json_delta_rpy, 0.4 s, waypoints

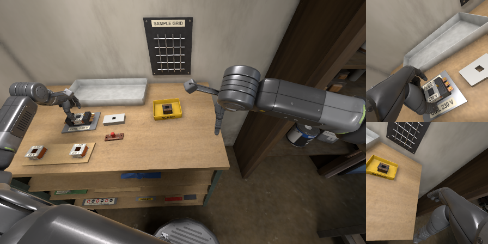R 436 10 220, 0 0 -100, 100 0 0, 96, tips 15 -12 123, 21 106 124, 4 106 125, -13 107 122, -28 104 102. L 405 670 87, 0 1 -100, -90 -43 0, 43, tips 15 -6 125, 15 -87 126, 6 -43 68, -10 -42 59, -22 -41 53. Base. Camera 71 27 591, 63 20 -75, 30 -95 0

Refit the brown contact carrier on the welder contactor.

{"right": {"position": {"x": -0.2, "y": -0.3, "z": 0.0}}, "left": {"position": {"x": -24.1, "y": -155.4, "z": 3.5}, "rotation": {"roll": -0.5, "pitch": -0.1, "yaw": -0.5}, "grip": 0.47, "thumb": {"thumb_x": 0.1, "thumb_y": 0.1, "thumb_z": 0.0}, "index": {"index_x": 0.1, "index_y": -0.9, "index_z": -0.1}, "middle": {"middle_x": 0.0, "middle_y": -0.4, "middle_z": 6.5}, "ring": {"ring_x": 0.1, "ring_y": 0.9, "ring_z": 5.9}, "little": {"little_x": 0.6, "little_y": 1.2, "little_z": 5.4}}, "base": {"forward": 0.0, "left": -0.1, "turn_left": 0.0}}
